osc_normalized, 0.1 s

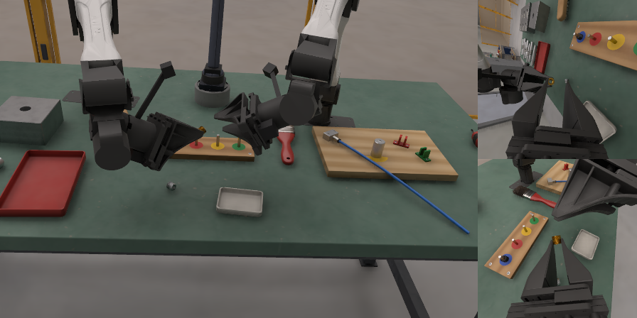R 392 13 123, -39 77 -51, 79 56 25, 15. L 364 64 138, -3 -86 -51, -14 51 -85, 32. Camera 1151 122 576, -83 -2 -56, -7 99 7

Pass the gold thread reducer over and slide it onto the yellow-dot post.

[0.000, 0.000, 0.000, 0.000, 0.000, 0.000, 0.87, 0.004, -0.040, -0.001, -0.013, -0.015, -0.004, 0.25]
